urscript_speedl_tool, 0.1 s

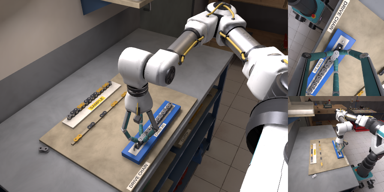R -28 642 534, 1 100 -1, -86 1 51, 18, tips 0 -14 200, 14 8 200, -14 8 200. Base. Camera 694, -2 65 76, 100 3 0

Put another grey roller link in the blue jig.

speedl(in_tool([0.000, 0.000, 0.000, 0.00, 0.00, 0.00]), a=5)
rq_move(251)
set_thumb([0.000, 0.000, 0.000])
set_index([0.000, 0.000, 0.000])
set_middle([0.000, 0.000, 0.000])
set_base([0.000, 0.000, 0.00])
